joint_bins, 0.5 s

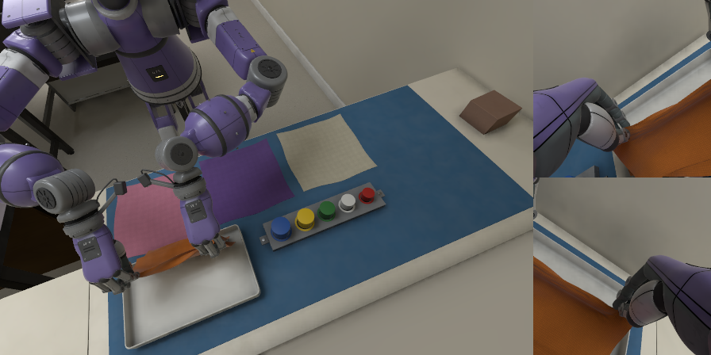R joints 108 42 -88 94 -134 62 -118, 638 -157 117, 9 0 -100, 100 0 9, 0, tips 13 53 119, 22 55 125, 4 59 124, -13 55 122. L joints 98 21 -74 86 34 -77 64, 637 22 116, 9 0 -100, -100 0 -9, 0, tips 16 -47 122, 20 -60 126, 4 -60 123, -13 -55 122. Torso joints 411. Base. Camera 869 133 674, -53 11 -84, 34 94 -9

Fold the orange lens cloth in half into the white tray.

121 110 126 90 128 109 116 0 128 128 128 128 128 128 128 128 128 128 128 128 124 115 127 89 125 153 115 0 128 128 128 128 128 128 128 128 128 128 128 128 128 128 128 128
